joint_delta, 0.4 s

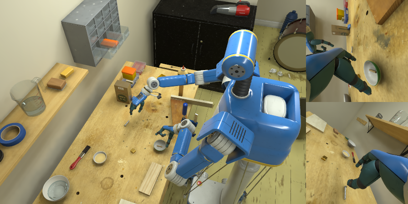R joints 31 34 -31 86 72 -47 -34, 624 -78 175, 17 26 -95, 52 79 31, 32, tips 15 14 124, 15 79 125, 6 44 74. L joints 30 21 -81 107 -20 -91 40, 416 7 75, 36 51 -78, -81 58 1, 68, tips 15 10 124, 15 -103 125, 7 -43 74. Torso joints 817. Base. Camera 147 856 1436, 24 -62 -75, -94 -33 -2

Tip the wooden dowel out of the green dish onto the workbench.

R500500500500500500499500t500500500i500500500m500500500 L496477490481480473502500t500500500i500500500m500500500 B500500500
